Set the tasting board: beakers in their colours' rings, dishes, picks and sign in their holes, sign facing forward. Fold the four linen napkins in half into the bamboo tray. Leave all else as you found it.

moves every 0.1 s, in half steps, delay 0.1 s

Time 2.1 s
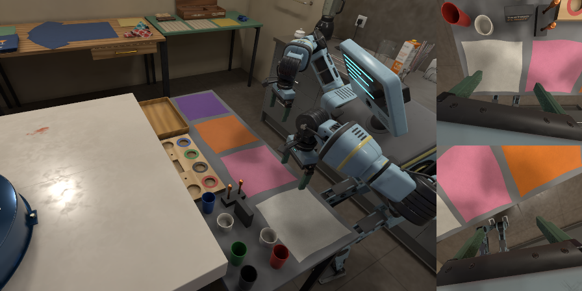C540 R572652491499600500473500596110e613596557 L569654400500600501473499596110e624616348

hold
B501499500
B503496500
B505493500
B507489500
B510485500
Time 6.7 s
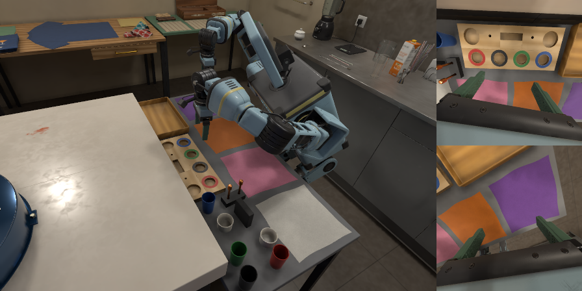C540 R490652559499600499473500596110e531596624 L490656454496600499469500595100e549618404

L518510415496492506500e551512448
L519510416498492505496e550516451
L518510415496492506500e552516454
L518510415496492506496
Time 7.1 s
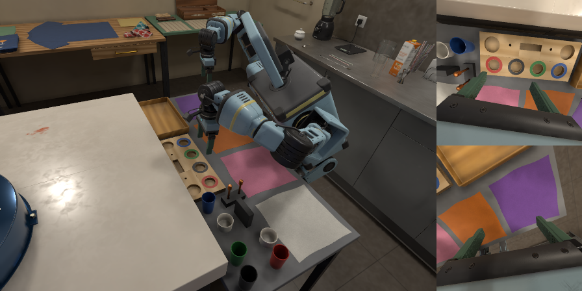C540 R490652559499600499473500596110e531596624 L494658435491600497463500593092e560621393

L518510415496492506500
L518510415496492506496
L519512416496492506500
L517516422496492506496e547516474
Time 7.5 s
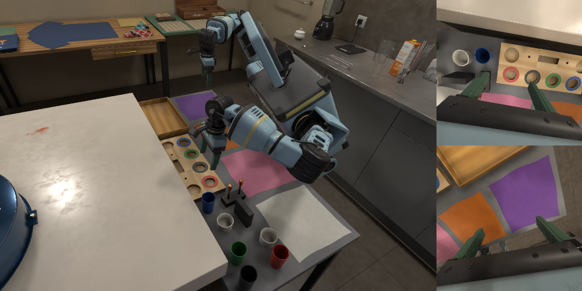C540 R490652559499600499473500596110e531596624 L498660416486599493457500590084e571625384

L513522432498492505500
L509526443498494505500
L506534455497496503500
L503538468498498501497
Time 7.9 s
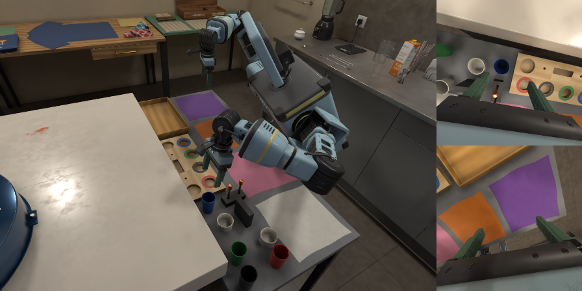C540 R490652559499600499473500596110e531596624 L501665401482598491452500588080e580630379

L498536481
L498532490
L498526496
L499518498
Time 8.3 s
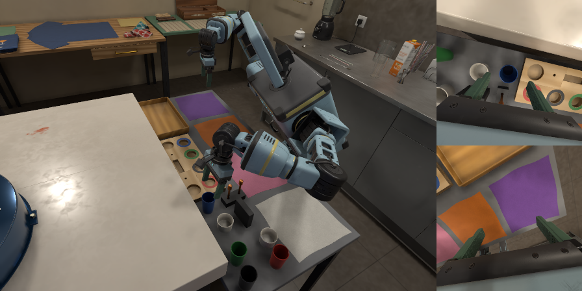C540 R490652559499600499473500596110e531596624 L501673396482598490452500588077e582634377

L498510501
hold
hold
hold
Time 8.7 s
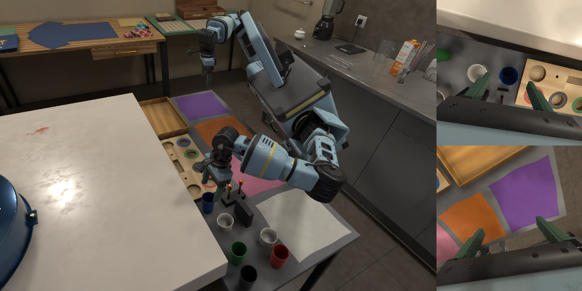C540 R490652559499600499473500596110e531596624 L501676396482598490452500587077e582635377

L497508499500500500497
L497516497
L494526496
L494534496501502502493
L493540499
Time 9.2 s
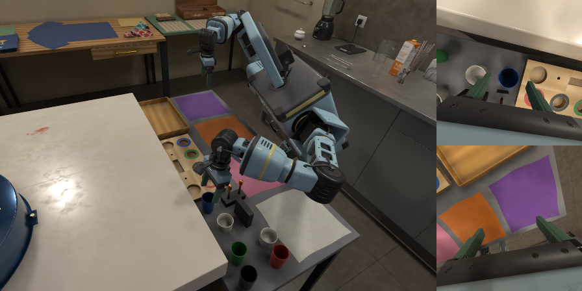C540 R490652559499600499473500596110e531596624 L500679395482598490452500587074e582636377

L495540498500500500497e497508499
L497536497e502502499
L497530499e502504499
L500522500e499512498
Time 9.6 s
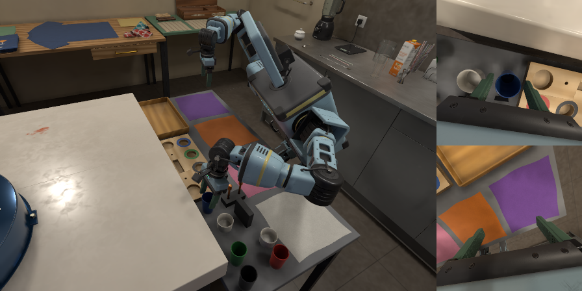C540 R490652559499600499473500596110e531596624 L499687395482598490452500588064e582638376

L498514501e497508499
Le502502499
L499504498500500500497
hold
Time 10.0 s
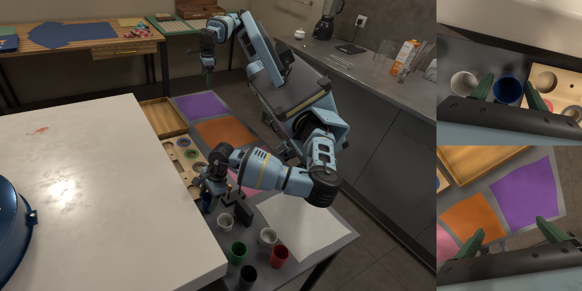C540 R490652559499600499473500596110e531596624 L498691395482598490452500588064e582640376

hold
hold
hold
L500500500500500500494
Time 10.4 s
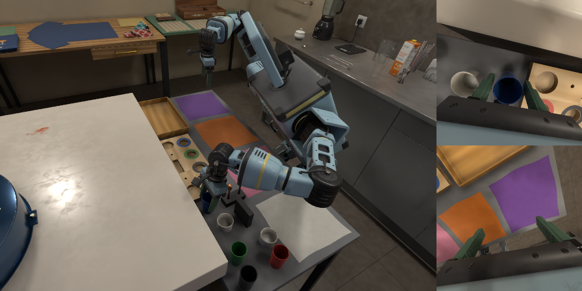C540 R490652559499600499473500596110e531596624 L498691395482598490452500588061e582640376

hold
L500500500500500500494
hold
L500500500500500500494
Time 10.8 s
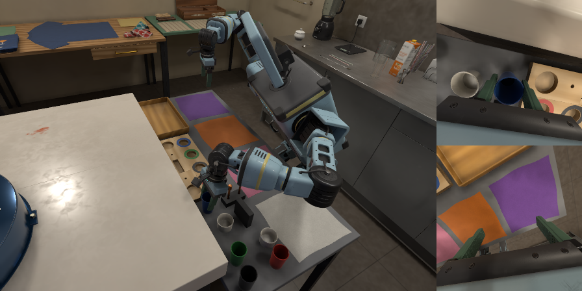C540 R490652559499600499473500596110e531596624 L498691395482598490452500588049e582640376

hold
L500500500500500500494
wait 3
L501488502
L501476502
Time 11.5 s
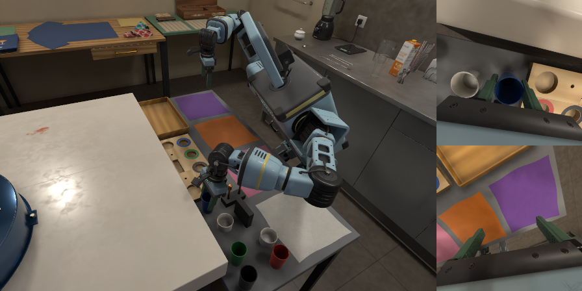C540 R490652559499600499473500596110e531596624 L498691395482598490452500588048e582640376

L497462503
L495452509
L492446526
L484448542
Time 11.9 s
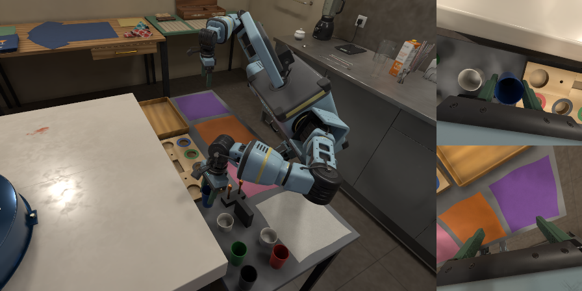C540 R490652559499600500473500596110e531596624 L498682396482598490452500588048e581638377

L476466564e457472522
L471484580e451472527
L469496587e448476531
L468500588
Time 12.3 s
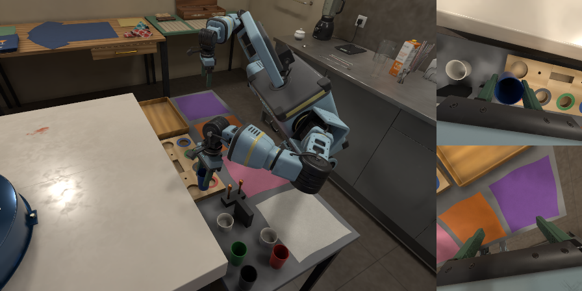C540 R490653559499600500473500596110e531596624 L492676411482598490452500588048e572632381

L468498588
L469500587
L469500587
L470500589e447484548
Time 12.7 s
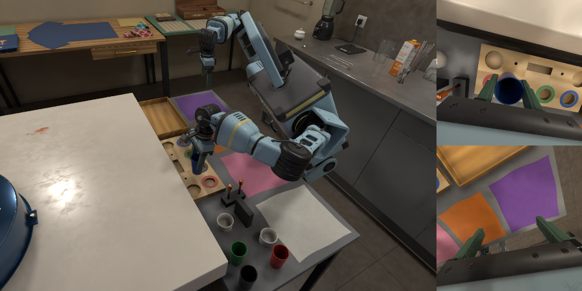C540 R490652559499600500473500596110e531596624 L485675431482598490452500588048e559629390

L468500589e444484556
L469498587e449488557
L469500587e449492561
L469500587e452494564
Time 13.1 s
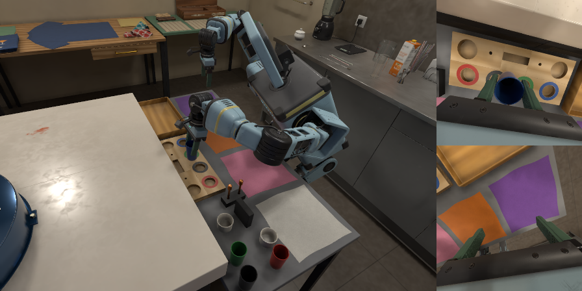C540 R490652559499600500473500596110e531596624 L479675450482598490452500588048e547626402

L469500585e454496567
L470500582e458498568
L472498577501500502500e464500565
L477500570e470502560
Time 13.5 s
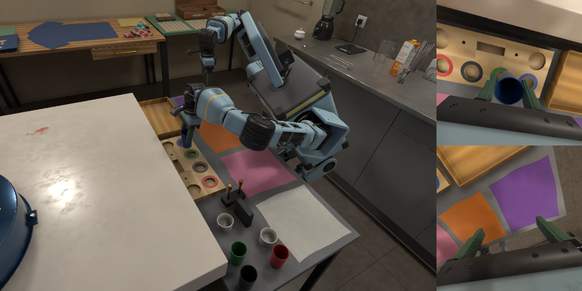C540 R490652559499600500473500596110e531596624 L472675469482598490452500588048e536625417

L481506559e478500552
L483512550e482504543
L487520534
L494526520
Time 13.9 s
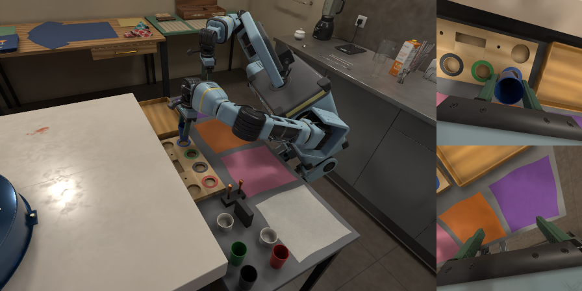C540 R490652559499600500473500596110e531596624 L468677481482598490452500588048e531625429

L497524508
L502518504
L501510502
hold
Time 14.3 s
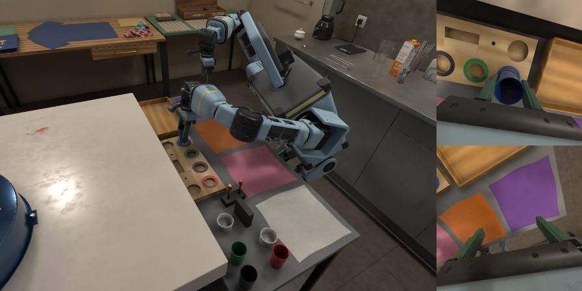C540 R490652559499600500473500596110e531596624 L467682483482598490452500588048e529628431

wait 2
L500500500
L500504500
L501508502
L501510502
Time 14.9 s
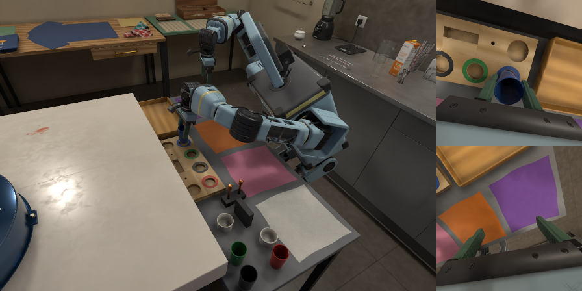C540 R490652559499600499473500596110e531596624 L467683483482598490452500588048e529629431

L501512502
L501512502
L500510500
L500510500
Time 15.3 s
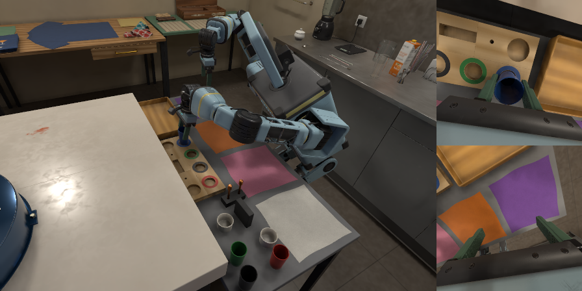C540 R490652559499600499473500596110e531596624 L467685484482598490452500588048e529630431

L500512500
L500512500
L500510500
L500510500
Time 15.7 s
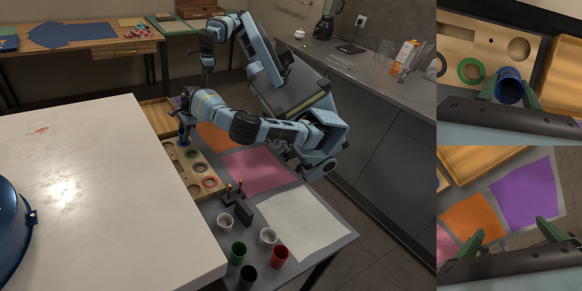C540 R490652559499600499473500596110e531596624 L467688484482598490452500588048e528631431

L500512500
L500500500
hold
hold
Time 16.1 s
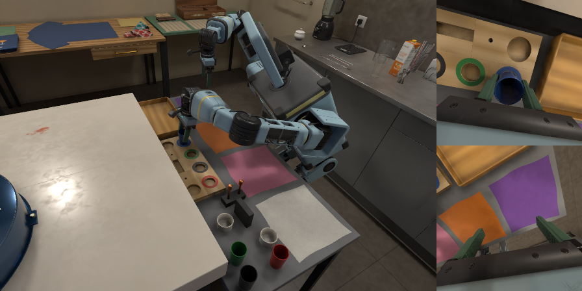C540 R490652559499600499473500596110e531596624 L467689484481598490452499588048e528632431

hold
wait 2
L500500500500500500516
hold
hold
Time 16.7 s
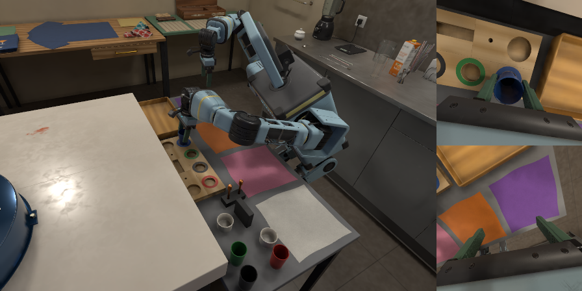C540 R490652559499600499473500596110e531596624 L467689484482598490452500588058e528632431

hold
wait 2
L500488500
L502474499
L502460499
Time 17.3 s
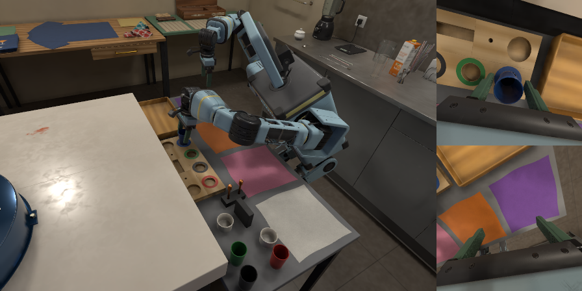C540 R490652559499600499473500596110e531596624 L467688484482598490452500588064e528631431

L499450498
L500438496
L506432489
L516442462500498500500e522466472
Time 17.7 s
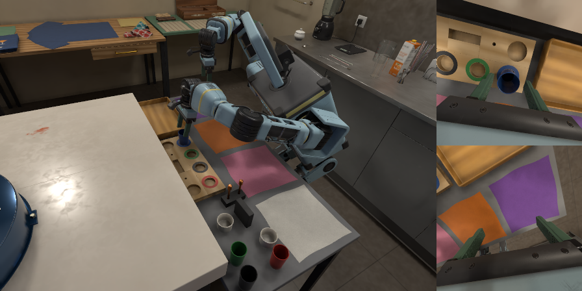C540 R490652559499600499473500596110e531596624 L467677483482598490452500588064e529627431

L527462435500496500500e531474444
L532480417500496500500e535486429
L533492414500496500500
L533498414499494498500
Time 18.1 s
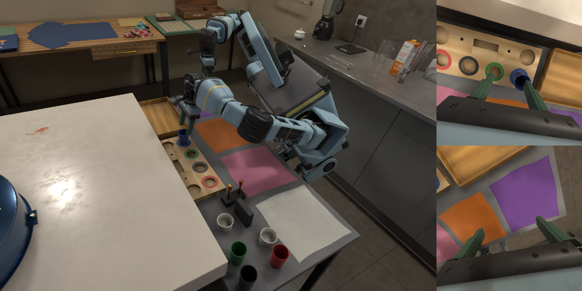C540 R490652559499600499473500596110e532596624 L473667471481598490450499587064e536621420

L533498414499494498500
L533498414500496500500
L535498413500496500500e551502439
L536498415499496498500e554500444
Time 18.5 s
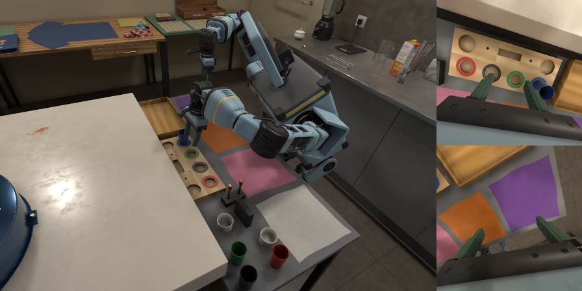C540 R490653559499600499473500596110e531596624 L480667452482598489447499585064e546623405

L534496416499496498500
L533498414499494498500
L533498414500494500500
L533498414500496500500
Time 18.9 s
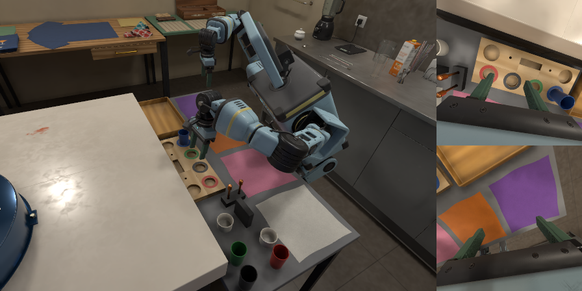C540 R490652559499600499473500596110e532596624 L488666433483598488444500583064e558625392

L535498413499496498500e560512459
L536498415499496498500e559506466
L534498416500496500500
L534500416500494500500
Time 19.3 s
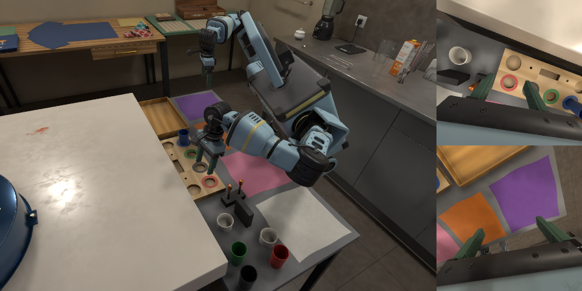C540 R490652559499600499473500596110e531596624 L495666414483598488442500581064e571628383

L536500415500494500500
L538502414499494498500
L538504414499492498500
L539504416498490501500e550516484
